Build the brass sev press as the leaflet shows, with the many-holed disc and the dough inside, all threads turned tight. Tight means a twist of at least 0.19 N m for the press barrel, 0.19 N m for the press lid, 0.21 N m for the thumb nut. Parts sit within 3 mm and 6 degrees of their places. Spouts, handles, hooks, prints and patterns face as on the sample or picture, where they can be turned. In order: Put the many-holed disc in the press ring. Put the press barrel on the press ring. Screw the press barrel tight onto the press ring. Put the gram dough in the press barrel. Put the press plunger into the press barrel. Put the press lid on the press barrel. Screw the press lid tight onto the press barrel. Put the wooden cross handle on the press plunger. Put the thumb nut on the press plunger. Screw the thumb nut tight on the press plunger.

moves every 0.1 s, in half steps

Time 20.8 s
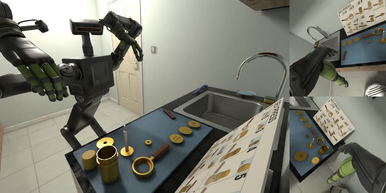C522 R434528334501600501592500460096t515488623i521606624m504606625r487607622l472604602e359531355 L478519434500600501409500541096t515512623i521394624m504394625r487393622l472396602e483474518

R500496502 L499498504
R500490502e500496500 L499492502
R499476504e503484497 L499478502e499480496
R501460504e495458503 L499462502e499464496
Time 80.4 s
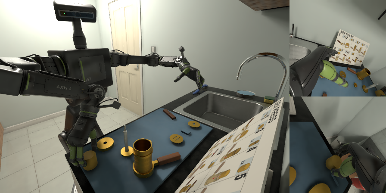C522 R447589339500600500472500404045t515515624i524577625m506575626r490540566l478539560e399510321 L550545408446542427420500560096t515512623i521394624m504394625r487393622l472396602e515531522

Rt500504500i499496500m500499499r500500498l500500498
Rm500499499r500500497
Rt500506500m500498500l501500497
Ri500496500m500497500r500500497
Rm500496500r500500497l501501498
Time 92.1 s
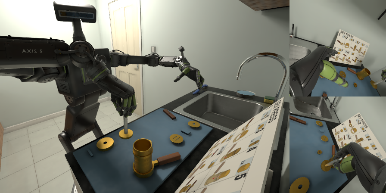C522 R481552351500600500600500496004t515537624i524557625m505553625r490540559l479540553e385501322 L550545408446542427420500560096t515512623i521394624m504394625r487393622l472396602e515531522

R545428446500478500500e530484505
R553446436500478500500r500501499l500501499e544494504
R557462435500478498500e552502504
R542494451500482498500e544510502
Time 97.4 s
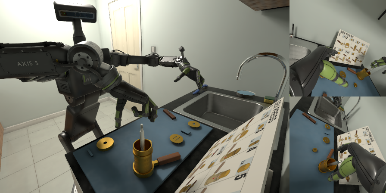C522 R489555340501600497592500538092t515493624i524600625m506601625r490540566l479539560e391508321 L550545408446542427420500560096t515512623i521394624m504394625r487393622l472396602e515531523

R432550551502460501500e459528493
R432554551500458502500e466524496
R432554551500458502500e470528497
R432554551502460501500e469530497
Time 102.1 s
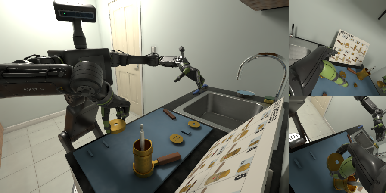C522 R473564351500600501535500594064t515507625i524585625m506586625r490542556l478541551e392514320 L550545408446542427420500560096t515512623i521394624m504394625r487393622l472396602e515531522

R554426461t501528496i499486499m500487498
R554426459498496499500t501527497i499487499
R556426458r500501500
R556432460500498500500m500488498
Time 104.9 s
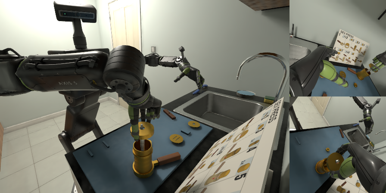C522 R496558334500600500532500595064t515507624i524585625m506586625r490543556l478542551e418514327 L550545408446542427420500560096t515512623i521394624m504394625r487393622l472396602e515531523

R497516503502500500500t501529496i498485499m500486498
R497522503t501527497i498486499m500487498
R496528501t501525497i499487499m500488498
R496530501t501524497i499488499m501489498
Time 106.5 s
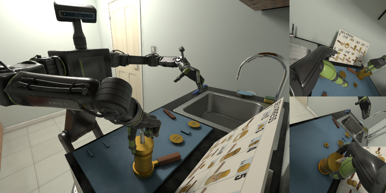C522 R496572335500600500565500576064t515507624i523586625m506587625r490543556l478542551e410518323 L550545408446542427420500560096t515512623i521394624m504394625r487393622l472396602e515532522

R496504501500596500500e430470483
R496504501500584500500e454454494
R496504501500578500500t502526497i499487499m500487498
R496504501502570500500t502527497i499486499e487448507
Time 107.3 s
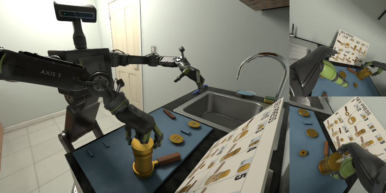C522 R496572335500600500598500479064t514507624i524586625m506587625r490543556l478542551e399502323 L550545408446542427420500560096t515512623i521394624m504394625r487393622l472396602e515531522

R494504501500574500500t504526497
R494504501500582500500
R495506503500598502500e574484526
R497506503499608502500
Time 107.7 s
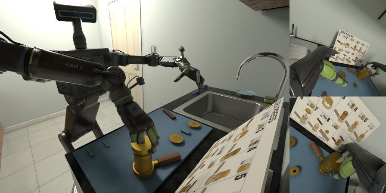C522 R496572335501600500565499424064t515508624i524586625m506587625r490543556l478542551e407500326 L550545408446542427420500560096t515512623i521394624m504394625r487393622l472396602e515531522

R497504503499612502500t503523498i498486500e598490543
R495504503500612502500i498487500m500488499
R495504503500612502500t502522498e594512550
R495504505500610502500t501523498i498486499m500487499
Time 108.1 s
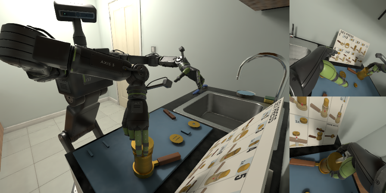C522 R496572334501600499499500400064t516508624i524587625m506587625r490543556l478542551e426500335 L550545408446542427420500560096t515512623i521394624m504394625r487393622l472396602e515531522

R497504505500610502500t501525497i498484499m500486498
R495504505500586502500t501526497m500485498e561526541
R495504505500544502500t501527497
hold
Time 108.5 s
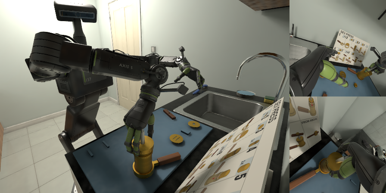C522 R496572334500600499443499418064t517508624i523587625m507588625r490543556l478542551e437504342 L550545408446542427420500560096t515512623i521394624m504394625r487393622l472396602e515531523

hold
hold
R497502503t500513499i499492500m500492499
R498498500t499500500i500499500m500500501
Rt500498500i500502500m500502500
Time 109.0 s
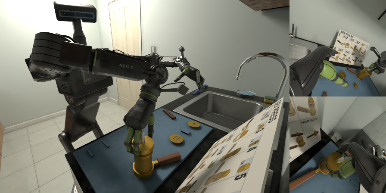C522 R496572334500600499443499418065t517507624i523587625m506588625r490543556l478542551e438504342 L550545408446542427420500560096t515512623i521394624m504394625r487393622l472396602e515531523

R499498502500498500500t500496500i500504500m500504500
R499498502500482500500t500489500i500510500m500510500r500499502l500499501
R498498500500462500500t499490500i500511500m500511500r500500504l501498505
R495498497500436500500t499493500i500507500m500507500r500499504l500499503
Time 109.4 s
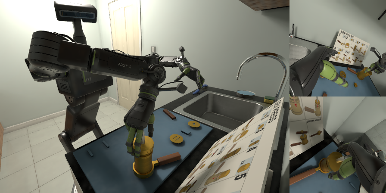C522 R497572335499600499455499410084t517498625i524597625m507597626r490542558l478541552e436503341 L550545408446542427420500560096t515512623i521394624m504394625r487393622l472396602e515531523

R495498497501412498500t499499500i500500499m500500499l501498505
R495498497501400498500i500497500m500497500r500497504l501499504e431480459
R496498499500398500500t499501500r500498504
R496498501500398500500r500499504l501499502
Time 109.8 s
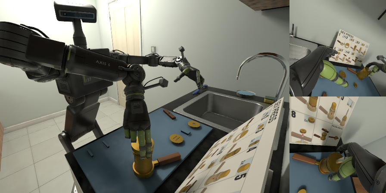C522 R497572334500600499524499403086t516497625i524597625m507597625r490540563l479539558e422499332 L550545408446542427420500560096t515512623i521394624m504394625r487393622l472396602e515531523

R498498500502398500500r500500502l500500502e419508460
R498498499501400498500r500500502
R498498499501402498500e428516472
R498498499500410498500
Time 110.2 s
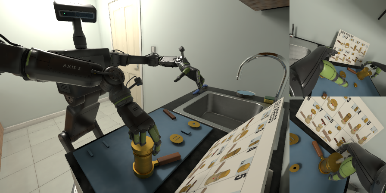C522 R496573335500600500584500445085t515497625i524597625m507597626r490540566l478539560e405501324 L550545408446542427420500560096t515512623i521394624m504394625r487393622l472396602e515531522

R498496499500422498500
R498498499502428500500
R500498498502432500500
R500498498500434498500e493548489
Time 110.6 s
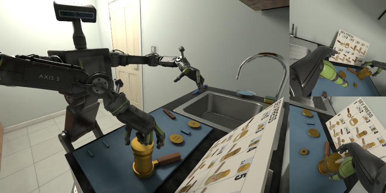C522 R496572335500600500600500497085t515497625i524597625m507597626r490540566l478539560e398506322 L550545408446542427420500560096t515512623i521394624m504394625r487393622l472396602e515531522

R498498499500432498500e504570489
R496498499498426500500e519580493
R496498499498420500500e535578500
R496500501500412500500
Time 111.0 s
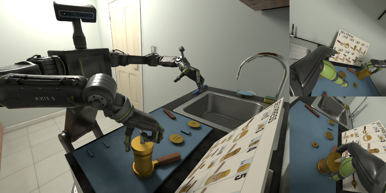C522 R497572334500600500591501542085t515497625i524597625m507597626r490540566l478539560e401521320 L550545408446542427420500560096t515512623i521394624m504394625r487393622l472396602e515531522

R499498502500404500500
R501496504500400498500
R499498504500396498500
R497496503500422498500
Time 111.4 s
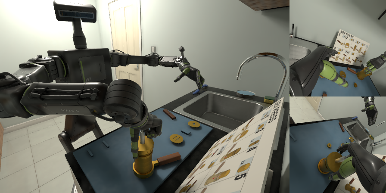C522 R497572334500600500542500591085t515497625i524597625m507597626r490540566l478539560e419526327 L550545408446542427420500560096t515512623i521394624m504394625r487393622l472396602e515531523

R497496503500464500500
hold
hold
hold
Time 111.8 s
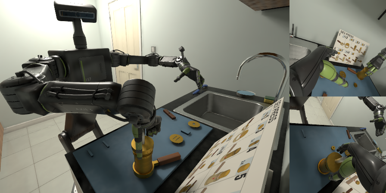C522 R496572335500600501517499598085t515497625i524597625m507597626r490540566l478539560e424526329 L550545408446542427420500560096t515512623i521394624m504394625r487393622l472396602e515531523

hold
hold
R500500500
hold
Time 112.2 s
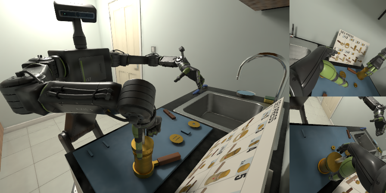C522 R497572334500600500518500598085t515497625i524597625m507597626r490540566l478539560e424526329 L550545408446542427420500560096t515512623i521394624m504394625r487393622l472396602e515531523

hold
Rt500501500i500499500m500499500
R495500503t500511500i500488500m500488500
Rt500511500
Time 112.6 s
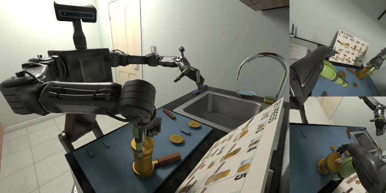C522 R497573335500600500518500598073t515502625i524590626m507591626r490540566l478539560e424526329 L550545408446542427420500560096t515512623i521394624m504394625r487393622l472396602e515531523

R495500503t500511500i500489500m500489500
Rt500501500i500501500m500501499
Rt501514500i499497500m500497499r500500498l501500498
Rt501526498i499491500m500491498r500500497
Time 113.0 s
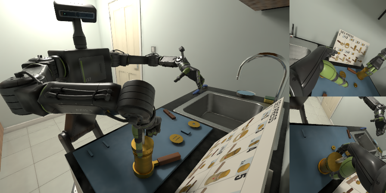C522 R496573335500600500518500598068t515504625i524587625m506587625r490540566l479539560e423526329 L550545408446542427420500560096t515512623i521394624m504394625r487393622l472396602e515531523

R497500503t502531497i499487500m499487498l501500497
R499502502500502500500t502532496i499483499m499484498r500500497l501500497
R499502504500518500500t502533495i499482499m500483498r500500497
R499502502498538500500m500484497l500500498
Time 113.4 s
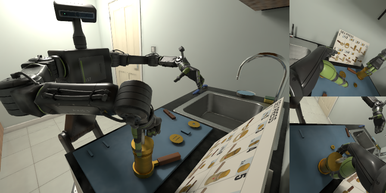C522 R496573335500600500527500596064t515506625i524585626m506585625r490540561l479539556e422527328 L550545408446542427420500560096t515512623i521394624m504394625r487393622l472396602e515531523

R498504500498566500500i499484498r500500497l500500498e433496470
R498504500500588500500t503534494l500500498
R496504501500598500500
R496504501500596500500i498485499r500501498l500501498
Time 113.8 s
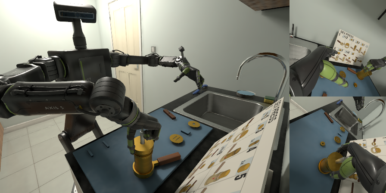C522 R496573335499600500578501562064t514506624i524585625m506585625r490540559l479539554e406525322 L550545408446542427420500560096t515512623i521394624m504394625r487393622l472396602e515532523

R497502503500588500500t503532495i498486499m500486498r500501498
R497502503500582500500t503529496i499487499m500487498l500501498
R499502502500578500500t503525498i499489500m500489499r500501499e479474497
R497504503500576500500t503522499i499490500m500490499l500501499
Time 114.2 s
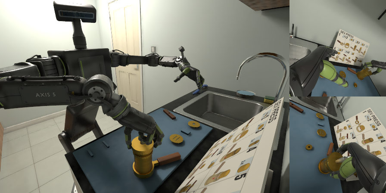C522 R496573335500600500600500508064t514506624i524586625m506586625r490541557l478541552e397521320 L550545408446542427420500560096t515512623i521394624m504394625r487393622l472396602e515531522

R497504503500576500500t503520499i499491500m500492499r500501499
R497504503499580502500t503518499i499491500r499501499l500501499
R497504505499586502500t503525497i499488499m500488498r499502499
R499504504500594502500t504533495i499483498m500484497
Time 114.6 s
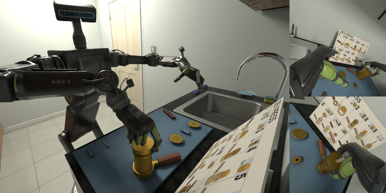C522 R496573335500600500586500450064t514507624i524586625m506586625r490542556l478542551e400518320 L550545408446542427420500560096t515512623i521394624m504394625r487393622l472396602e515531522

R499504504500598500500
R497504505500602502500i499484499
R499504504500604502500t504531496i498485499m499485498e592500534
R499504504499604502500t504529496m499486498
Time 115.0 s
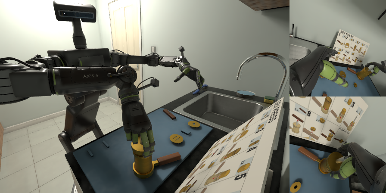C522 R496573334501600500538500408064t514507624i524586625m506586625r490543556l478542551e415518325 L550545408446542427420500560096t515512623i521394624m504394625r487393622l472396602e515531522

R497504505499604502500t504528497i498486500e589504545
R497504505500602502500t504527497m500487498e586484552
R497504505500602502500t503526497i499486499e582462559
R499502504500592500500e569460558
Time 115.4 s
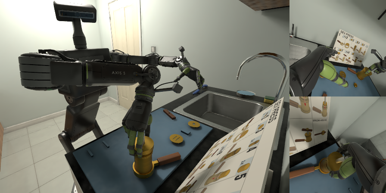C522 R496573335500600499456499410064t516507624i523587625m506586625r490543556l478542551e432514335 L550545408446542427420500560096t515512623i521394624m504394625r487393622l472396602e515531522

R499502504500554500500t502529496i499484499m500485498
hold
R499502504502502500500t501526497i499484499m500486498
hold
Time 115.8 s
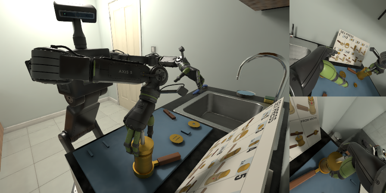C522 R496573335500600499443499418064t516508624i524587625m506587625r490543556l478542551e437512339 L550545408446542427420500560096t515512623i521394624m504394625r487393622l472396602e515531522

R499502502t501516499i499490500m500491499
R499500502t500504500i500498500m500498500e505494505
R498500500t500499500i500502500m500501500e503488505
Rt500497500i500504500m500503500
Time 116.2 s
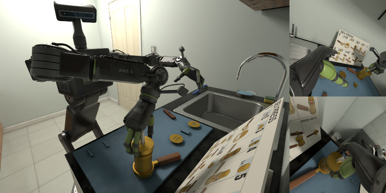C522 R496573335500600500443499418067t516506624i524588625m506588625r490543556l478542551e437510340 L550545408446542427420500560096t515512623i521394624m504394625r487393622l472396602e515531523

R498500500500496500500t500493500i500506500m500506500r500499501l500500501
R498498500500480500500t500488500i500510500m500511500r500498504l500499504e493488497
R496496499500456500500t500492500i500506500r500499503l501497504
R496496499501428498500m501504500r500499506l501499504
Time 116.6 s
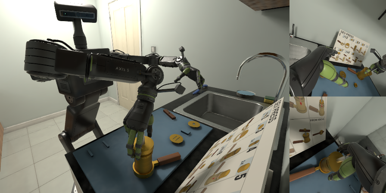C522 R497574335499600499458499409087t516496624i524598625m506598625r490541559l478540554e435507338 L550545408446542427420500560096t515512623i521394624m504394625r487393622l472396602e515531523

R496498499501410498500i500499500m501499500
R495496497500400500500t499501500r500500502l500500502
R496498499500398500500r500500502l500500502
R498498499502398500500r500500502e421502461
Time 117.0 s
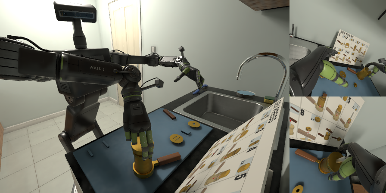C522 R496574335499600500537500407085t515497624i524597625m507597625r490541563l478540557e420506329 L550545408446542427420500560096t515512623i521394624m504394625r487393622l472396602e515531523

R498498500502398500500l501500502
R498496499500400498500r500500502e421508471
R498496499500402498500
R498496499501410498500r500499501l500500501
